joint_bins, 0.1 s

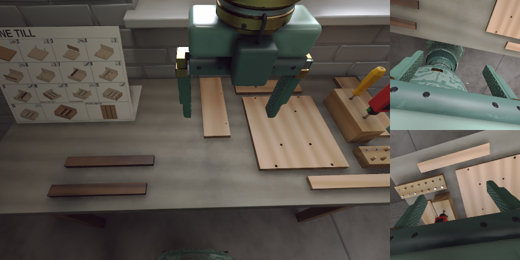R joints 57 92 -35 115 139 -124 67, 380 -462 228, -1 0 -100, -1 100 0, 110. L joints 135 5 -91 103 155 -102 128, 345 -50 331, 0 0 -100, 0 -100 0, 110. Torso joints 259. Base. Head 0 55. Camera 172 0 522, 57 0 -82, 0 -100 0

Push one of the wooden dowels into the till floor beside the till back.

122 127 120 120 113 146 110 162 128 128 128 128 128 128 128 255 128 128 128 128 128 128
